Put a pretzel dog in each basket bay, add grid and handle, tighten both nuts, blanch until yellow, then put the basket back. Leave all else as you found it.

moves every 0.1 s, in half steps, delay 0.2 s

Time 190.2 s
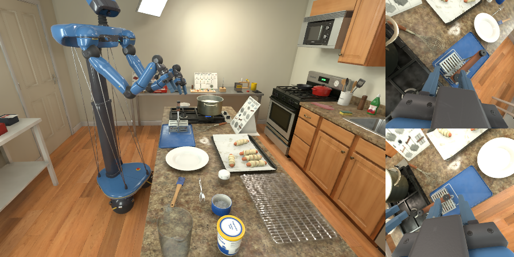C524 R467577593550587495475509404040e385584602 L481598644526580446423483438045e402596697

R497496493494494498500 L474528420515562488500
L479520438512550489500
L485512461507532493500
R499498502 L490506479504518498500
L496502492501508498500
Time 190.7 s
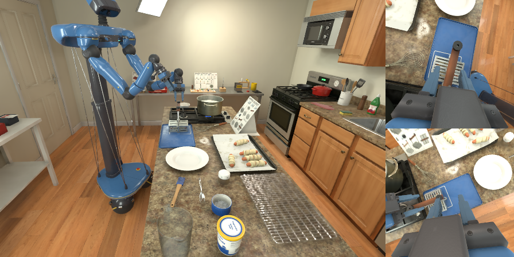C524 R466575589553585493486500401040e383586600 L474605622505586449401499490045e407590685

hold
hold
hold
L498514499
L498528499
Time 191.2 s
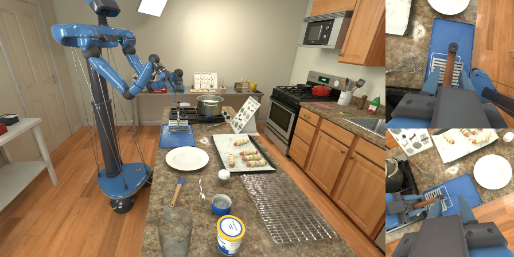C524 R465575590553585492486500401040e383586600 L473606621503586450400500495045e407589684

L498536499
L500536500
L500534500
L499526502
L500514500
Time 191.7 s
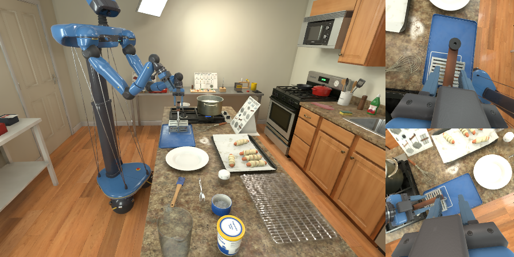C524 R465575590553585492486500401040e383586600 L473614620503587450400500495045e405591685

L500504500
hold
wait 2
L498500499502500501460
L498500499502500501460
L500498500500500500460
